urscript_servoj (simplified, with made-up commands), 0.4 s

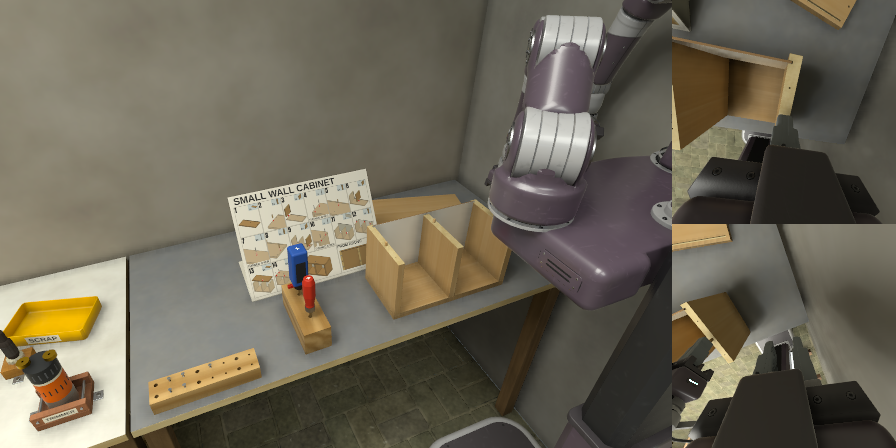R joints 14 14 52 93 0 22 -3, 380 -271 1122, 0 0 -100, -20 -98 0, 26. L joints -41 46 40 72 -23 16 63, 403 -82 1023, 16 0 -99, 1 -100 0, 0. Torso joints 972. Base. Camera -361 682 1659, 77 -29 -57, -36 -93 -2
right: servoj([0.2496, 0.2396, 0.9011, 1.6152, 0.0015, 0.3900, -0.0510])
right: rq_move(185)
left: servoj([-0.7237, 0.8069, 0.6914, 1.2613, -0.3953, 0.2834, 1.1057])
left: rq_move(255)
set_torso([0.972])
set_base([0.000, 0.000, 0.0000])

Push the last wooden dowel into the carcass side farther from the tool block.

right: servoj([0.2501, 0.2470, 0.8973, 1.6069, 0.0019, 0.3967, -0.0518])
left: servoj([-0.7202, 0.8738, 0.6947, 1.2090, -0.4103, 0.2697, 1.1178])
set_torso([0.971])
set_base([0.000, 0.000, -0.0002])
